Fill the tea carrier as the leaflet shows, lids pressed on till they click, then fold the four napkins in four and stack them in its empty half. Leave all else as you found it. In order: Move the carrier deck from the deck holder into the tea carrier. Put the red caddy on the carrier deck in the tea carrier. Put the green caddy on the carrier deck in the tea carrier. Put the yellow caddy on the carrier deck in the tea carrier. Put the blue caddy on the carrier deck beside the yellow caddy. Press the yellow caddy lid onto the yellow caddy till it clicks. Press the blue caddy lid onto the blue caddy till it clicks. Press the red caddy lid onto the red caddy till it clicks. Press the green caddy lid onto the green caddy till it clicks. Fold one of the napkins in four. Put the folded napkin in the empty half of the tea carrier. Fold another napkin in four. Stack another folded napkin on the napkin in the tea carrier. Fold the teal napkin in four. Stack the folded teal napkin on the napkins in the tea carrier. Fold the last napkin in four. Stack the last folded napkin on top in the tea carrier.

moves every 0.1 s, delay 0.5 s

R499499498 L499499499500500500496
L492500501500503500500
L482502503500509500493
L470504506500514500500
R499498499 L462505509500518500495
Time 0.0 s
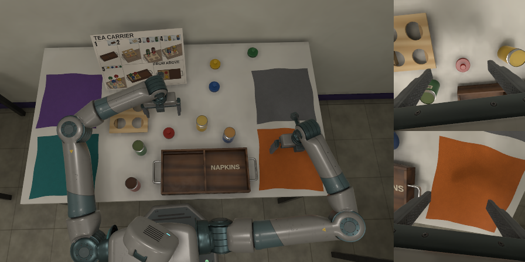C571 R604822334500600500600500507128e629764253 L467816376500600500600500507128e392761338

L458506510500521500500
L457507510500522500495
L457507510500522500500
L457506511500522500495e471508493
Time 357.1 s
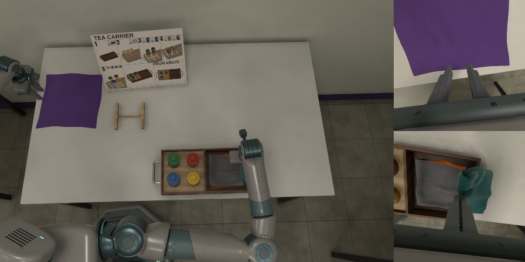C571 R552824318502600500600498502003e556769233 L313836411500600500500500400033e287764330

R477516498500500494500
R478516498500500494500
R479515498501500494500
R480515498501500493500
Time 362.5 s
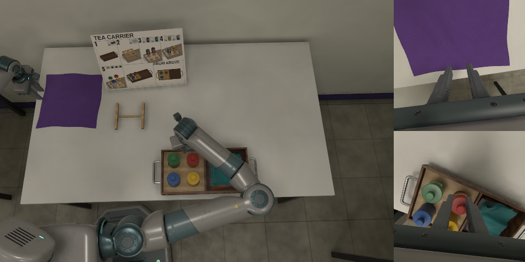C571 R493818336501600500595499532029e553754276 L313837411500600500500500400033e287764329

R437504535500482501500
R437506536500482500500
R437507537501482500500
R437508537501482501503e441498550
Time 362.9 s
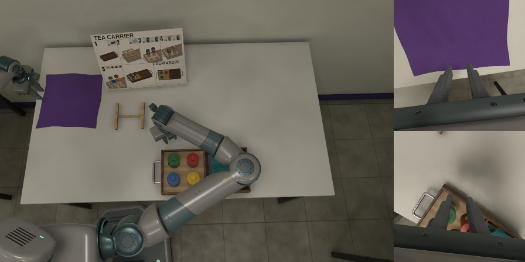C571 R473818348501600500587500550032e542746299 L313837411500600500500500400033e287764329

R438509536501481501500
R439509536501481501500
R439510536501482501500
R439511536501482500500
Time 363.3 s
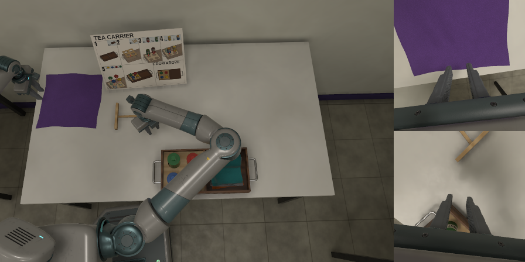C571 R453820360501600499575500566032e527742319 L313836411500600500500500400033e287764329

R439512536501482500500
R439513536501482500500e432513529
R439513537501482501500e431513525
R440512537501482501500
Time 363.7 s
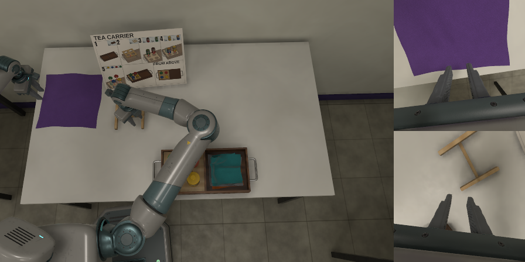C571 R433823372500600499560500580035e508742334 L313837411500600500500500400033e287764329

R440512537501482501500
R440512537501482500500
R440513537502482500500
R442512536502482500500
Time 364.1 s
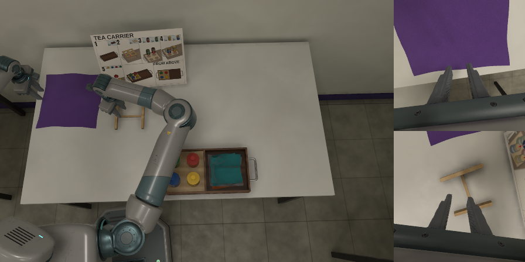C571 R414827385501600499542501591035e488745345 L313837411500600500500500400033e287764329

R448511533502484501500
R456509528501486501500
R472505518
R486503509501495500500
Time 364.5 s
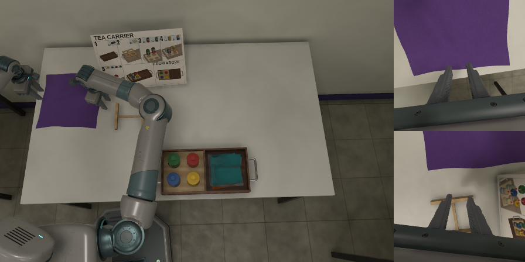C571 R394831397500600499523501597035e465750352 L313837411500600500500500400033e286764329

hold
hold
hold
hold
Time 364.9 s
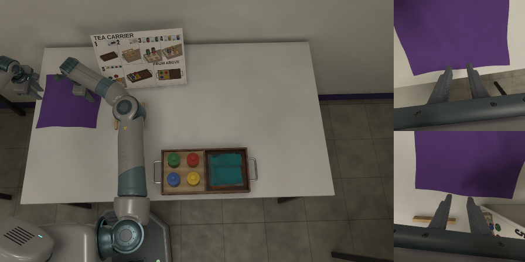C571 R376835408500600499505501600035e441757353 L312837411500600500500500400033e286764329

hold
hold
R503498498
R504498498
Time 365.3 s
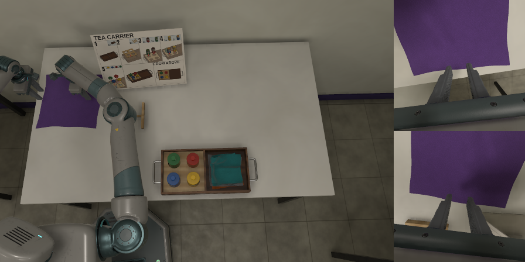C571 R372836411500600500500500600035e434758352 L312837411500600500500500400033e286764329

hold
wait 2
R501499499
hold
hold
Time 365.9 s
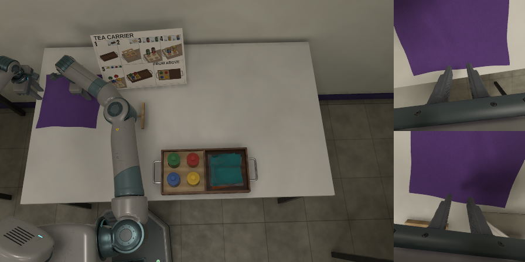C571 R373836411500600500500500600035e435758352 L312837411500600500500500400033e286764329

R502509499e493505499 L501509499
R502520499 L502520499
R503532499 L503532499
R503538500 L503537500
R503535500 L503534499
R503528499 L502528499
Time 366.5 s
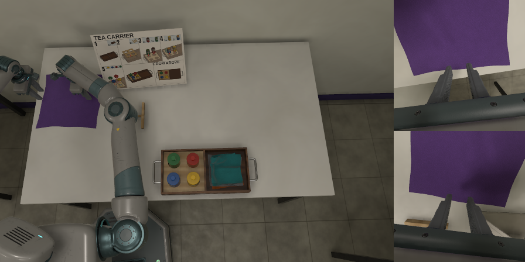C571 R373836411500600500500500600035e435758352 L312837411500600500500500400033e286764329

R502520498 L501520498
R502514498 L501514498
R501509498 L501508499
hold
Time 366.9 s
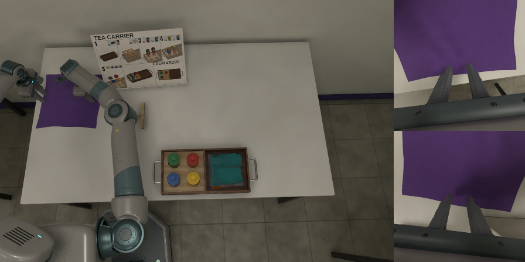C571 R374846411500600500500500600035e434762352 L313847411501600500500500400033e288768330

hold
R501501499500500500497
R501501499500500500509
hold
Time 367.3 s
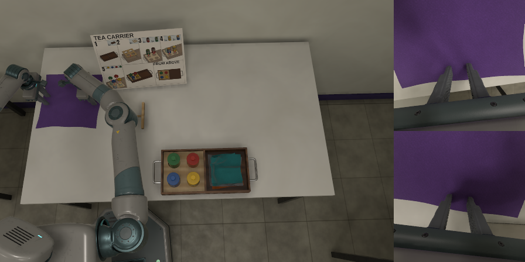C571 R374853411500600500500500600035e433768351 L313854411501600500500500400033e290773330

hold
hold
hold
R500501498500500500494 L501501498500500501495
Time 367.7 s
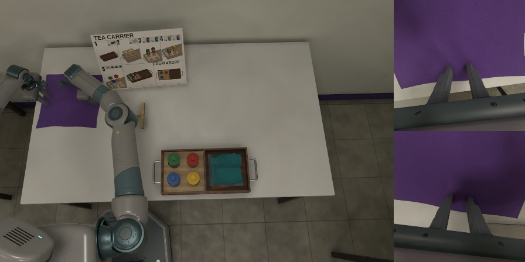C571 R374854411500600500500500600032e433768351 L313854411500600500500500400033e290773330

hold
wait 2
R501501498500500500494 L501501499500500500494
hold
R501501498500500500495 L501501499500500500494
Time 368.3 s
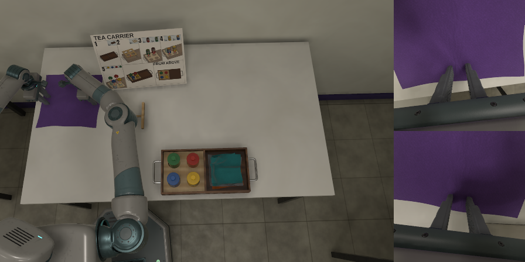C571 R374854411500600500500500600028e433768351 L313854411500600500500500400028e290773330

hold
R501501499500500501494 L501501498500500500495
hold
R501501499500500500496 L500501498500500500496
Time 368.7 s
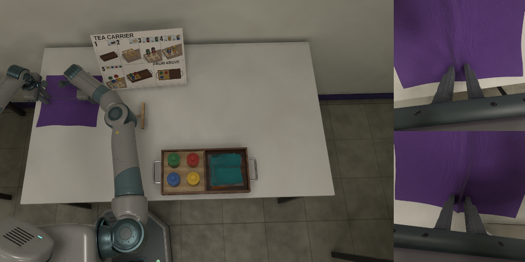C571 R374854411500600500501500600022e432768351 L313854411500600500500500400022e290773330

hold
R501501498500500500495 L500501498500500500495
hold
hold
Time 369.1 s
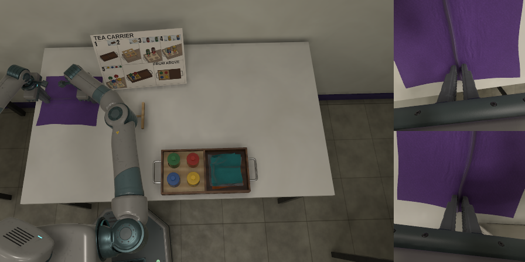C571 R374854411500600500501500600011e433768351 L313854411500600500500500400011e290773330

hold
hold
hold
R501492498 L500492498
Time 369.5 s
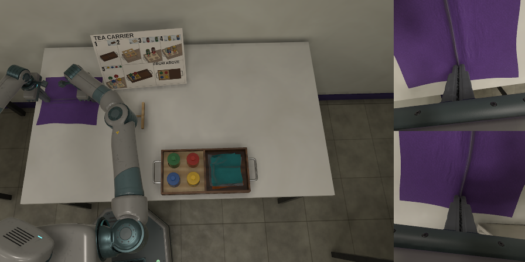C571 R374854411500600500501500600002e433768351 L313854411500600500500500400002e290773330

R501483498 L500483498
R501473498e499483502 L501473498
R501466497e500481502 L501466497
R502463496e501480502 L501463496
R502462496e501481502 L501461496e500480503
R501461497e501480499 L501461496
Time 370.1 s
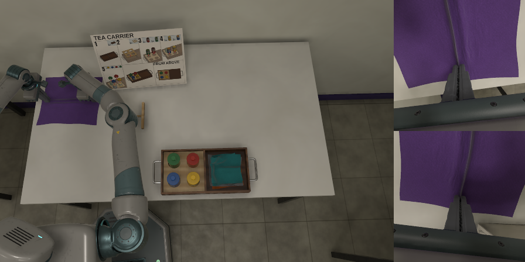C571 R374853411500600500500500600002e433768351 L313854411500600500500500400002e290773330

R501460497 L501460496
R501459496 L501459496
R501459495 L501458495
R502458495 L501458496
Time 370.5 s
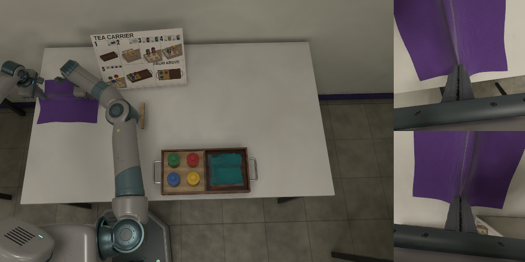C571 R374843411500600500501500600002e435762352 L313844411500600501500501400002e287769329

R502459495 L501459495
R501461496 L501461496
R501465496e496482497 L501465496
R501476497 L501476497
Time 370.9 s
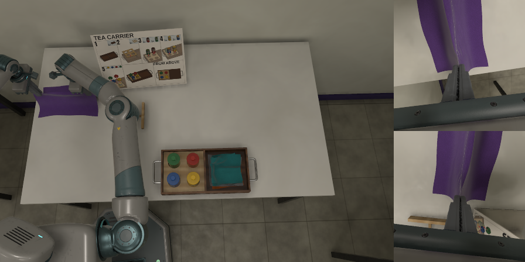C571 R374831410500600500501500600002e437754352 L313831410500600500500500400002e285762329

L501486497
hold
hold
hold
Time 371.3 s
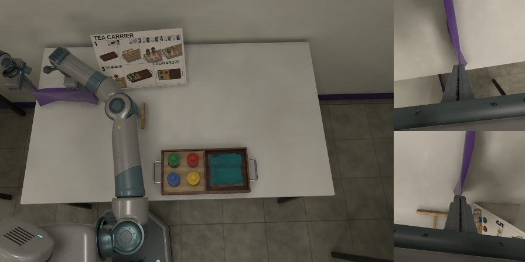C571 R374818409500600500501500600002e439748352 L313818409500600500500500400002e284755328

hold
hold
hold
hold
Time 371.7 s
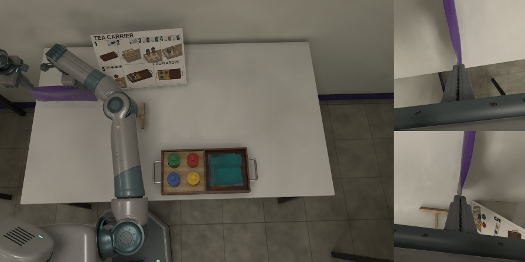C571 R374814409500600500501500600002e438744352 L313814409500600500500500400002e284753328

hold
L501499499
R501500495 L501500496
R502503488 L501503489e494501497
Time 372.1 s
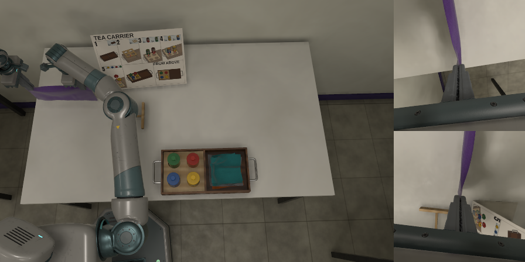C571 R374814409500600500501500600002e438744352 L313814409500600500500500400002e284752328

R502506481 L501506481
R502509475502500500500 L501509475502500500500
R502510472503500500500 L501510472503500500500
R501511470504500500500 L501512471504500500500
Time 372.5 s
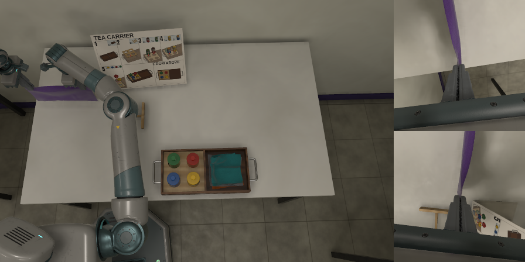C571 R374814409500600500501500600002e438744352 L313814409500600500500500400002e284752328

R502512470505500500500e520498500 L502512471505500499500
R502512471506500500500 L502512471506500499500
R502513472507500500500 L502512471507500499500
R502513471507500500500 L502512472507501500500
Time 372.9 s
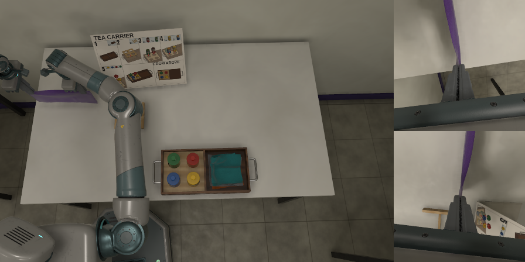C571 R374816403500600502501498600002e443744352 L314816403499600502500502400002e279753325

R502514473508500501500 L502514472508501500500
R502515474509499501500 L502516474509500500500e476508479
R502517475510499500500e507501500 L502517475510500500500e476509478
R501518476511500500500e503500500 L501518476511500500500
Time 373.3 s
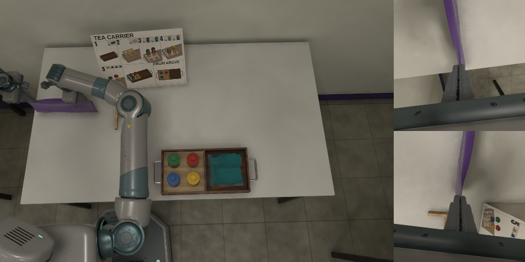C571 R375820394501600508501492600002e450743352 L314820395500600508500508400002e268756319

R501518477511500500500 L501518477511500500500
R501519477511500500500 L501519477512500500500
R502519478512500500500 L502519478512500500500
R502519479512500500500 L503519479512500500500
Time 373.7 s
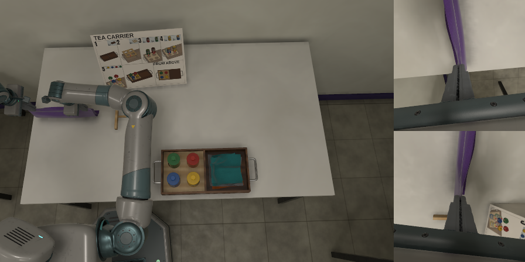C571 R375825386500598517500483598002e455742352 L314825386500598517500517402002e259759311

R502518480511500500500 L502518479511500500500
R502517480511500500500 L502517480511500500500
R502517481510500500500 L502516481510501499500
R501516482509500500500 L502515482509500500500
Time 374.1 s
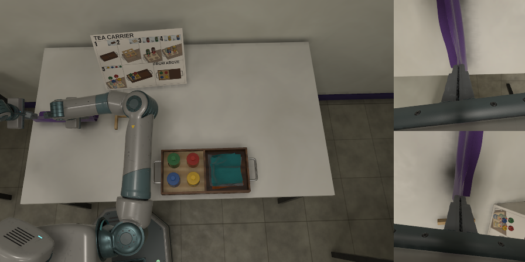C571 R375831379500595530500470595002e456742352 L314831379500595530500530405002e251763304

R501516483509500500500 L502515483509500500500
R501515484509500500500 L502515484509500500500
R502515484509500500500 L502515484509500500500
R502514484509500500500 L501514485509500500500
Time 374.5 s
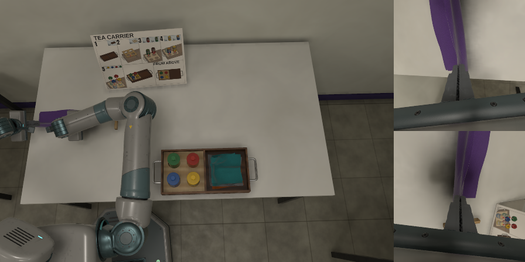C571 R375837373500591542500458591002e454744352 L314838373500591542500542409002e246768297

R502514485508500500500 L501513484508500500500
R502514484508500500500e483515500 L502513484508500500500
R501514485508500500500e482516500 L502513485508500500500e497512490
R501514485508500500500e481517499 L502514485508500500500e495515486
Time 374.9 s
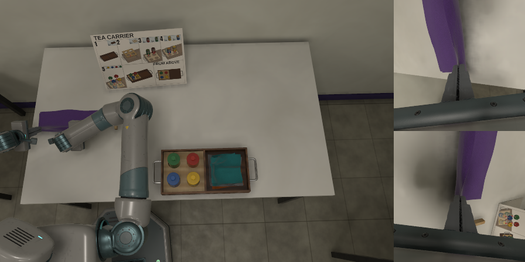C571 R375843368501586551500449586002e450748353 L314843368500586551500551414002e243773291

R501511487507500500500e484516499 L501512487507500500500e498511490
R501507491e490511499 L501507491e498511491
Re496505500
hold
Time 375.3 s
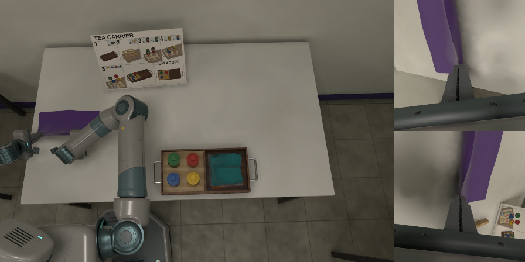C571 R375848363501581558500442581002e445754353 L314848363500581558500558419002e240778286

hold
hold
hold
hold
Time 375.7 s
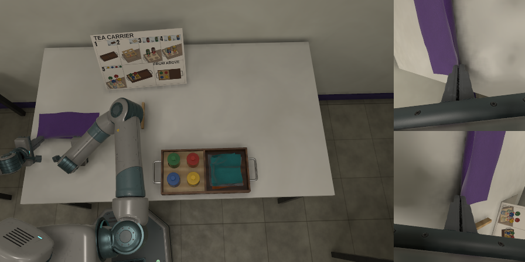C571 R375851359500577564500436577002e440758353 L315851359500577564500564423002e239782282

hold
R501500499
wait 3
R501498501501500501510 L501498501501500500510
R501497503501500501518 L501496502501500500518
R501495504 L501495504
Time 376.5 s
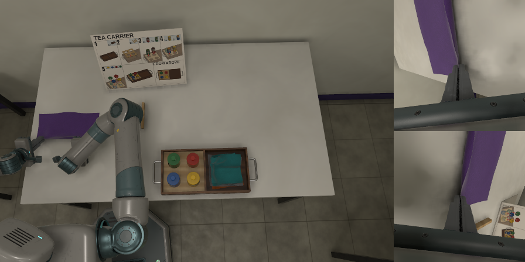C571 R375851359501577564500436577002e439759353 L315851359500577564500564423002e239783282

R501496504500500500511 L501496503500500500511
R501495505 L501495505
R501497503 L501497503
R501497503
L501497502
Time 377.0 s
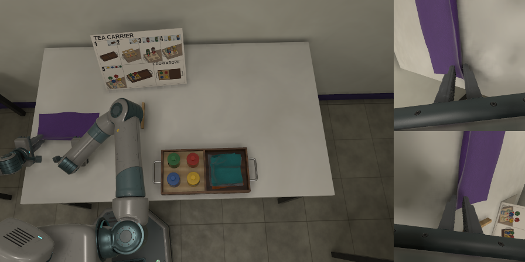C571 R375851360500576565500435576019e440759353 L315851360500576565500565424019e239783282

hold
hold
hold
hold
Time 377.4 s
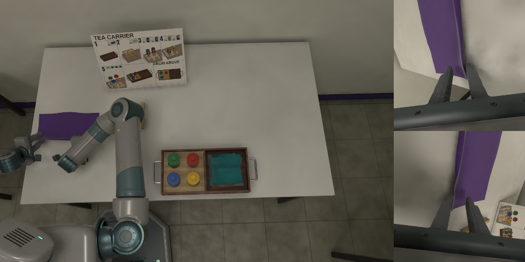C571 R375850361500576565500435576030e440758353 L315850361500576564500564424030e239782282

R501497494 L501497494
R501496488 L501495488
R501494483 L501494483
R501492481499500500500 L501492481499500501500
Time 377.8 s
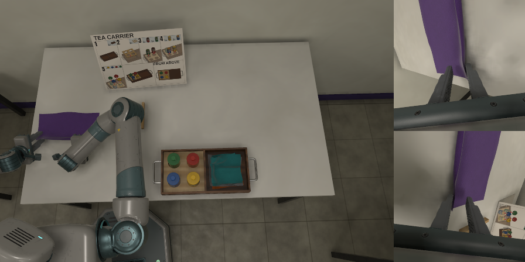C571 R375849362500576565500435576030e441757353 L315849362500576565500565424030e239782282

R501488480495500500500 L501488480495500501500
R501483480490500500500e507483500 L501483481491500500500
R502478481485500500500 L501477482486500500500
R501475482481500500500 L501474482483500500500
R501473483479501500500 L500471482481500500500
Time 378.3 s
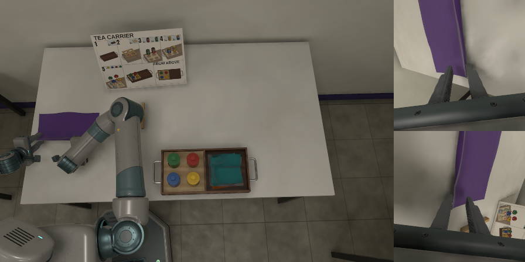C571 R375849359500576565500435576030e440757353 L314849359500576565500565424030e238782281

R499473485479502501503 L497468481480500500500
R497476489482504502500 L492467481480500500500
R495481493484507503506 L486466479481501500503e496466498
R494487498487509503500 L481466478481501500500e495470494
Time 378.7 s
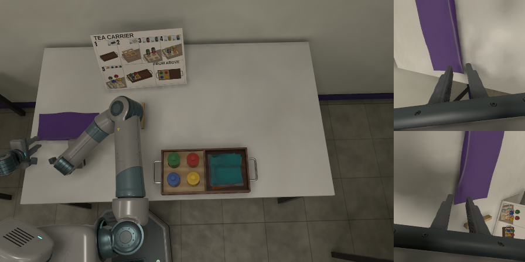C571 R375844353500582558500442582030e441753353 L314844353500581558500558419030e237778281

R493490501490510504500 L478466479483500500500e494474491
R493493503492510503500 L479469481484500500500
R494495503494509503500 L482474483487500500500
R496497502496506502500 L488482488491500500500
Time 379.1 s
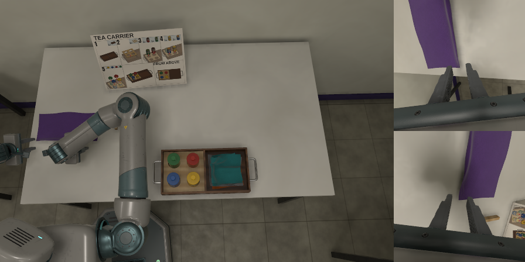C571 R375836348501592538502462592033e449746352 L313835348500592540500540408030e237768283

L494490493
hold
hold
hold
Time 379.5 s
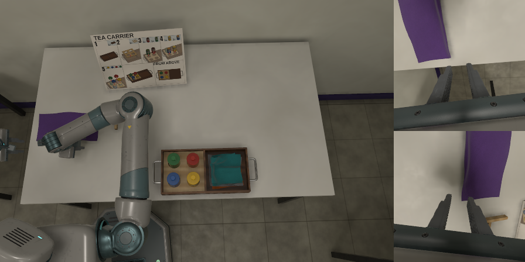C571 R373832348501597526513474596036e451745352 L306824341500598522500522402033e235759281

R497499504499506501505
R492500508497512502508
R487500513496518503500
R484500515496521503503
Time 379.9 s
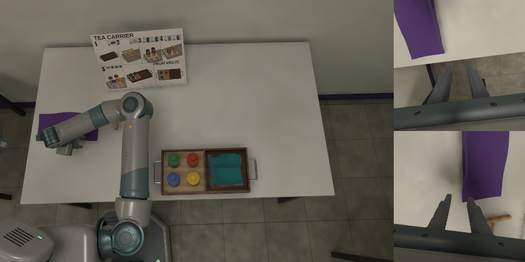C571 R371832349500597523518478596036e452746352 L303820339500599514500514401033e235756279

R483500516496522503500
R482500516496522503503e484506500
R483500516496522504500e486507500
R483500515496522504503e486508500
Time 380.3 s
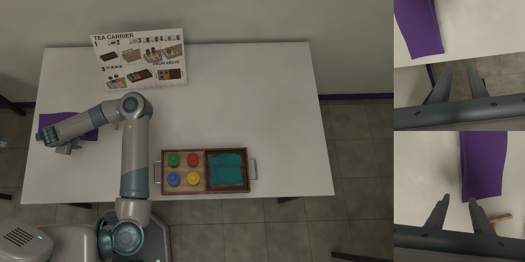C571 R370832350501598521523479595044e451746352 L303820339500599514500514401033e235756279

R483501515496522504500e486510500
R483502515496522503500e483509499
R484503515496522503500
R484504514497523503503
